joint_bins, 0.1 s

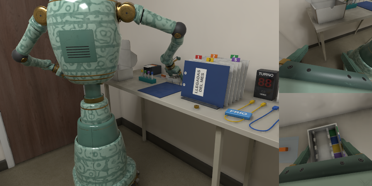R joints 12 73 -53 93 30 -54 -64, 365 -562 21, 40 -42 -82, -72 -70 1, 95. L joints 2 46 -18 84 127 -64 89, 398 279 58, 32 -79 -53, -94 -22 -24, 110. Torso joints 421. Base. Camera -1213 -380 437, 95 7 -32, 6 -100 -5

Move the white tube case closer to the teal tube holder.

128 127 128 127 128 128 128 209 128 128 128 128 128 128 128 255 128 128 128 128
